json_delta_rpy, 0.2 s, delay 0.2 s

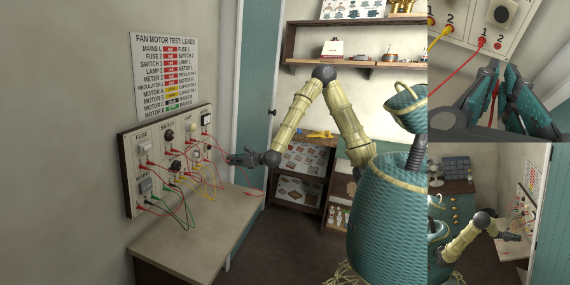R 720 -299 958, 87 -40 -28, -39 -92 10, 11. Base. Camera 617 921 1500, 15 -93 -34, -99 -17 2

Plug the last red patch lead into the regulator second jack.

{"arm": {"position": {"x": 22.9, "y": -7.3, "z": 0.8}, "rotation": {"roll": -0.1, "pitch": -0.1, "yaw": 0.2}, "grip": 0.00}, "base": {"forward": -0.2, "left": 0.0, "turn_left": 0.0}}
